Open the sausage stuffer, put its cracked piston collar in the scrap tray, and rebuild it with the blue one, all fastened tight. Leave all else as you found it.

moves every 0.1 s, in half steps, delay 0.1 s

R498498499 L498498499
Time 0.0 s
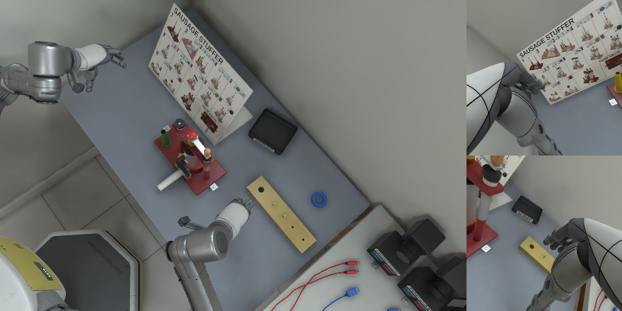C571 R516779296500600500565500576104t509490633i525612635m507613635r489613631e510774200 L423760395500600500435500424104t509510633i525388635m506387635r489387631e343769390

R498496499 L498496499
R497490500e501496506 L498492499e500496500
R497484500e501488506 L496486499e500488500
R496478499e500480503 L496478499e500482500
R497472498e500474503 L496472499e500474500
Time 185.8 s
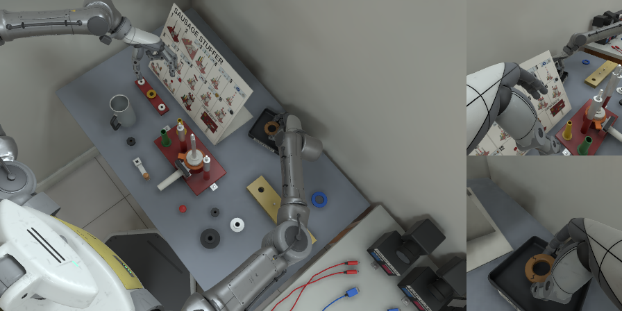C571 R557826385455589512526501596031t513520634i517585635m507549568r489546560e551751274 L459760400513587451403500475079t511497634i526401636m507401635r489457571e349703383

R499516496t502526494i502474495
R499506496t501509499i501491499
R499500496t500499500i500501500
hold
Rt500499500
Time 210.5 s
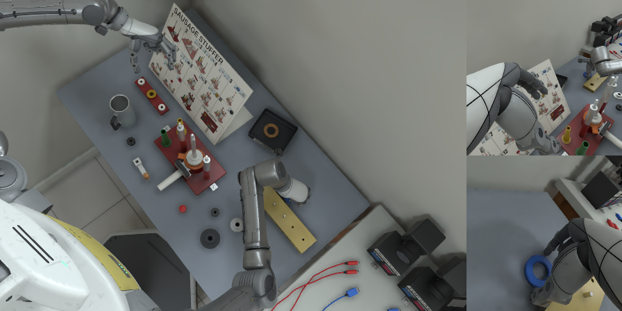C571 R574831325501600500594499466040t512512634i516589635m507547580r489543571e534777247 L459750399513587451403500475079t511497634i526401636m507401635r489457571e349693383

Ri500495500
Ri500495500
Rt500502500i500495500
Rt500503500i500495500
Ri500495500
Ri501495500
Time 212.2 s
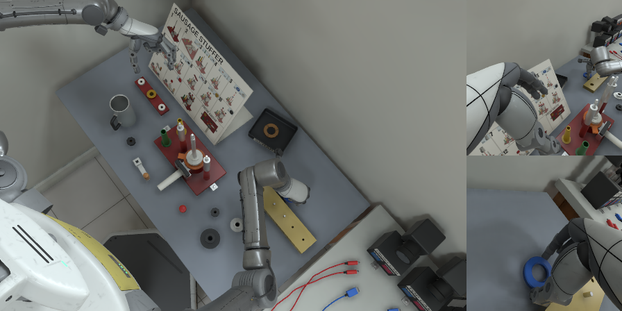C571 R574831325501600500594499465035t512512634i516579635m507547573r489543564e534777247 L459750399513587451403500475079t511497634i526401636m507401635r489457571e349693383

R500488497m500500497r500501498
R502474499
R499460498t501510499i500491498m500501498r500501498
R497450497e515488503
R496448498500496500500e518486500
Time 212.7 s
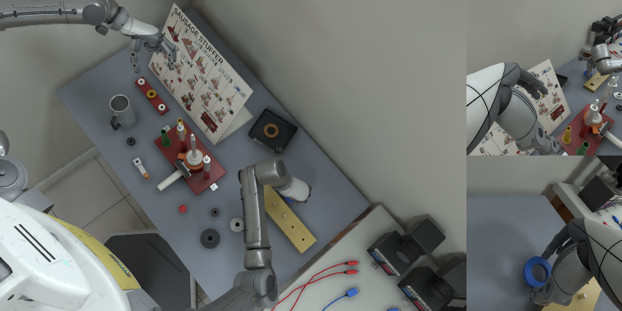C571 R575826325501600500594499465034t512513634i516579636m507548569r489545562e535777247 L459750400513587451403500475079t511497634i526401636m507401635r489457571e349693383

R489456499500484500500m500501499r500501499
R480470501500470500500
R477484501500464500500
R476494502500462500500
R474498501500462500500
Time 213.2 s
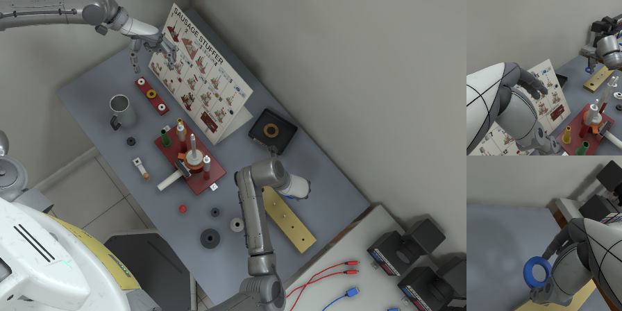C571 R571817326502600500599498483035t512513634i516579635m507549568r489546560e539775242 L459750400513586451403500475079t511497634i526401636m507401635r489457571e349693383

R474500501500462500500
R474500501500462503500e519490470
R473500502500462503500e521488472
R476500502501462502500
R476500502501462502500
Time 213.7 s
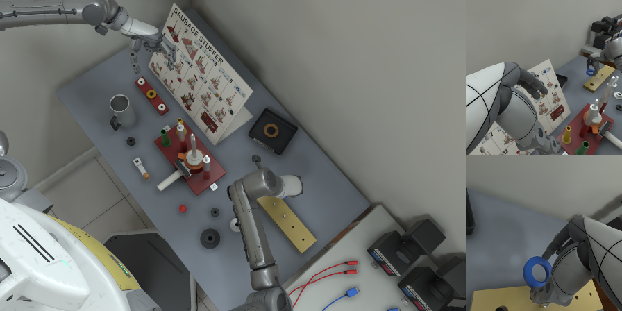C571 R564817327502600500598499518035t512513634i516579635m507549568r489546560e543774233 L459750400513587451403500475079t511497634i526401636m507401635r489457571e349693383

R476498502501462502500
R474500501500462500500
R474500501500462500500
R474500501501462502500e522482479
R474500501501462502500e523480481
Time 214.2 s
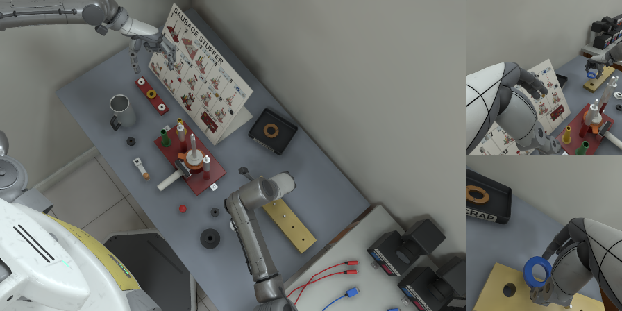C571 R557817328502600500586499551035t512513634i516579635m507549568r489546560e547771227 L459750400513587451403500475079t511497634i526401636m507401635r489457571e349693383

R476500502501462502500e520480483
R476498502501462502500e518482484
R474498501501462502500e518480487
R474500501501462502500e519480489
R476500502501462502500e520478493
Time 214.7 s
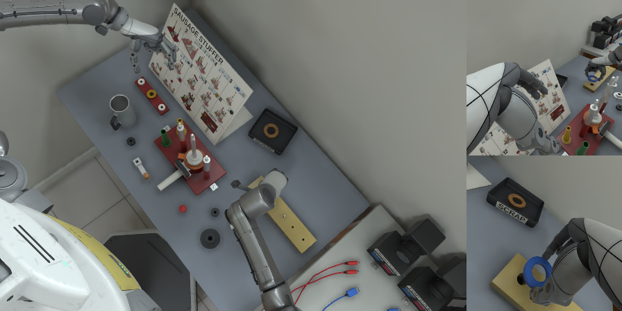C571 R550818329501600501563499578035t512513634i515579635m507549568r489546560e552766222 L459750400513587451403500475079t511497634i526401636m507401635r489457571e349693383

R476500502500462500500e520476496
R476498502500462500500e520474499
R474498501501462502500e520474502
R476500502501464502500t501510500i502491499
R479508503501466502500
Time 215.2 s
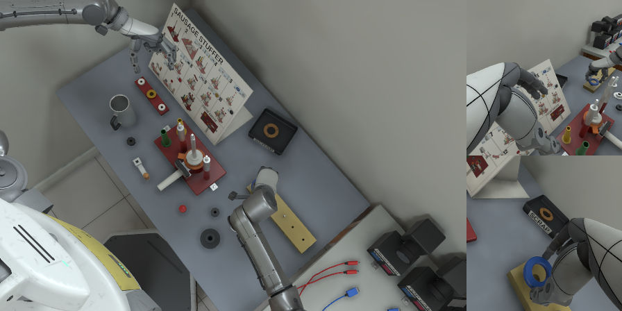C571 R543818330501600501531499595035t512513634i515579635m507549568r489546560e557760220 L459750400513587451403500475079t511497634i526401636m507401635r489457571e349693383

R480518501500470503500
R487522500500480500500
R493524498500490500500
R497516497
hold
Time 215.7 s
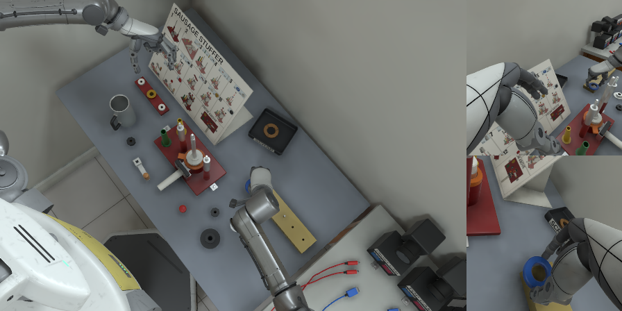C571 R539823331501600501510499600035t512513634i517579636m507549568r489546560e559758221 L459750400513587451403500475079t511497634i526401636m507401635r489457571e349693383

hold
hold
R500504500
R500510500
R500514500
R500512500t501507500i500493499
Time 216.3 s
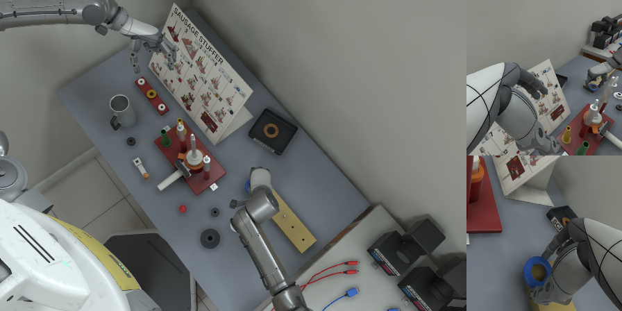C571 R539825332500600501509499600035t512513634i517579636m507549568r489546560e558759221 L459750400513587451403500475079t511497634i526401636m507401635r489457571e349693383

R502508499t500503500i500498500
Rt500501500i500501500
R500506497t500499500
Ri500501500
Rt500499500i500501500
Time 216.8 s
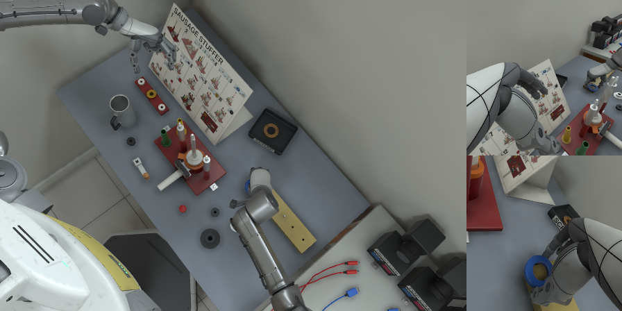C571 R539827332500600501509499600038t512511634i516580636m507549568r489546560e558760222 L459750400512587451403500475079t511497634i526401636m507401635r489457571e349693383

Rt499498500i500503500
Rt499494500i500508500m500499504r500499503
Ri500509500m500498507r500499506
Rm500498508r500499507
R502498499501500502500t500501500m500499508r500499506
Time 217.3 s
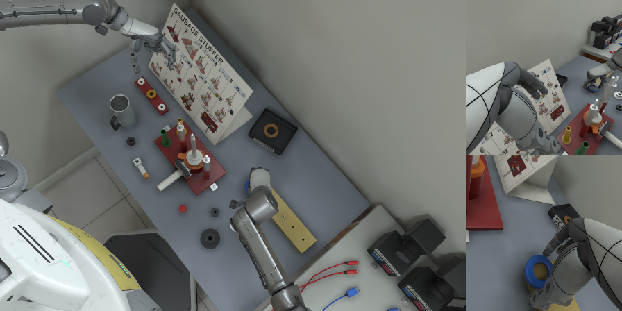C571 R539827332500600501509499600046t511506634i516589636m507547573r489545564e558760221 L459750400513587451403500475079t511497634i526401636m507401635r489457571e349693383

R503498497501500507500t501503500r500499505
R503498497500500516500t501504500m499500504r500499504
R505500496502500524500t501504500
R505500496502500530500
R506500495501500536500
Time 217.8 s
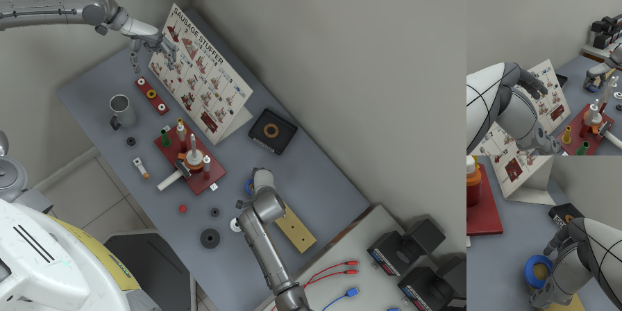C571 R539827332487599502510499600043t512509634i516590636m506547580r489544571e559757221 L459750400513587451403500475079t511497634i526401636m507401635r489457571e349693383

R506500495503500537500
R508502494503500537500
R508502494501500538500
R508502494501500538500
R509502495503502537500e518462537
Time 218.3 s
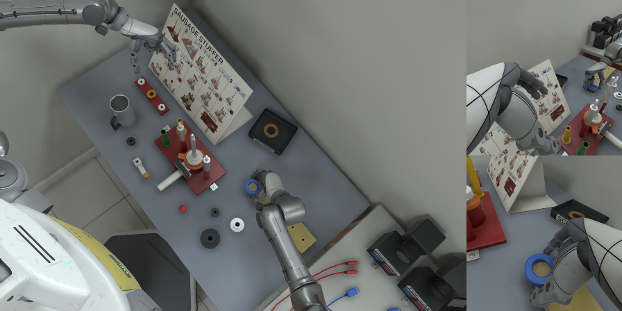C571 R540828331452587503509501600042t512510634i516590636m506547580r489544571e567744225 L459750399512587452403500475079t511497634i526401636m507401635r489457571e349693383

R506500498502502533500e501496523
R502498499501500526500
R497498497500498516500t500501500
hold
hold
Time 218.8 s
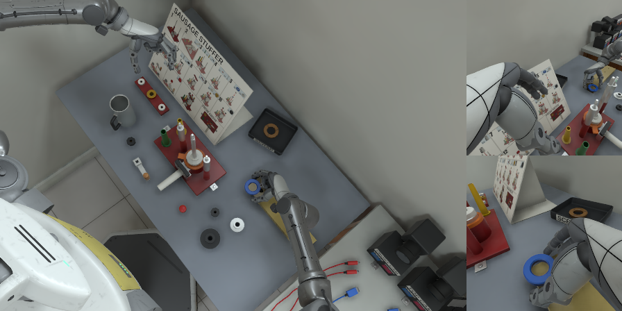C571 R540828331436577505509502600042t512510634i516590636m506547580r489544571e566746227 L459750399512587452403500475079t511497634i526401636m507401635r489457571e349693383

R499498498500500500500
hold
R497494497
R497492497t500499500i500499500
R499492498t500502500i500496500
R499496498498500501500
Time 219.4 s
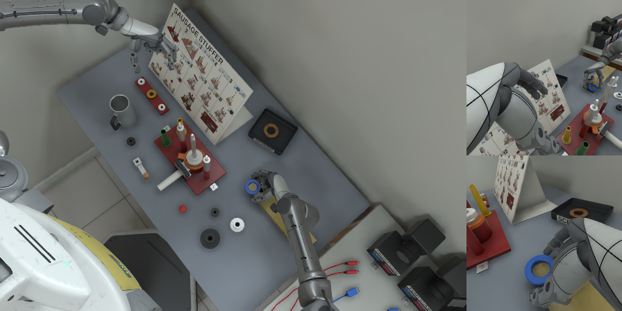C571 R540827331436577505509502600041t512511634i516589636m506547580r489544571e567746226 L459750399513587451403500475079t511497634i526401636m507401635r489457571e349693383

Ri500495500
Rt500502500i500495500
Ri500495500
Rt501502500i500495500
Ri500495500
Rt500499500i500499500
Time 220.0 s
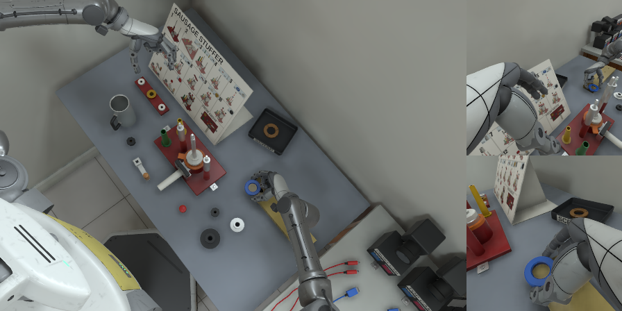C571 R540827331435576504509503600035t512513634i516582636m506547580r489544571e566745227 L459750399513587451403500475079t511497634i526401636m507401635r489457571e349693383

Rt500508499i501491498m500500499r500500499
Rt501517498i502483496m501500497r500500497
Rt501524496i502478494m501500496
R500496497t501523496i502479495r500500497
R500486497t502525496i502478495m500500497r500500497
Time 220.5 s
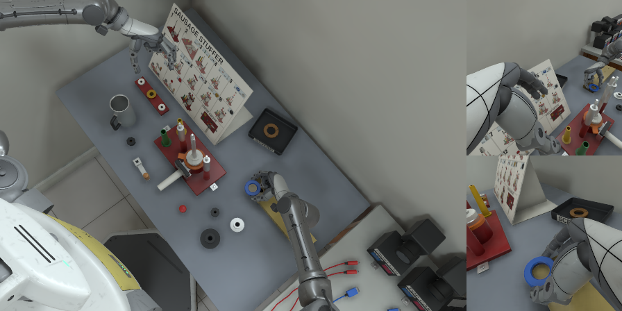C571 R540827331435576504509503600032t513514634i517579635m507547577r489544568e566746227 L459750399513587451403500475079t511497634i526401636m507401635r489457571e349693383

R499474498t502524496m500500497r500500497
R499468498t501524496i502477495m500500497r500500497
R499470498t501524496m500500497r500501497e511476504
R499480498t502523496m500500497r500501497e507482505
Rt501524496m500500497r500501497e501496504
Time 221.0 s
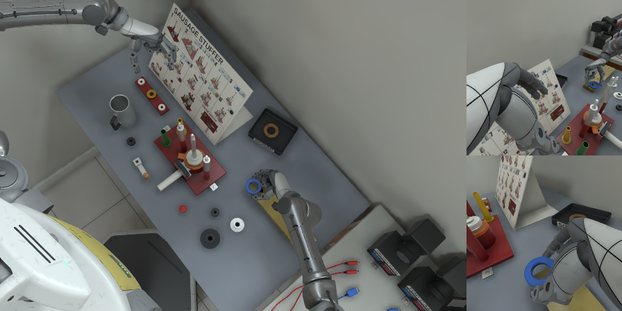C571 R540820331436576504509502600032t513515634i516580635m507547572r489544563e569741226 L459750399513587451403500475079t511497634i526401636m507401635r489457571e349693383

R499498498500500500500t501524496m500500497r500501498
Rt501524496m500501498
R499494498t501524496m500501498r500502499
R496482501500498500500t501524496m500501499
R490466503500492500500t501524496m500501499
R482442507500486500500t501524496
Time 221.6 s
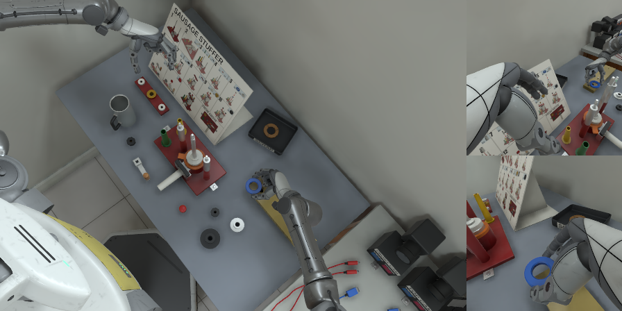C571 R540819331436576504509503600033t513515634i516580635m507548568r489547560e570739226 L459750399512587451403500475079t511497634i526401636m507401635r489457571e349693383

R477420509500482500500t501524496i504477494
R471402512500480500500t501524496
R466394513500476500500t500524496e513454528
R466390516500474500500t500524496e511452535
R469390516500476500500t501524496e510452536
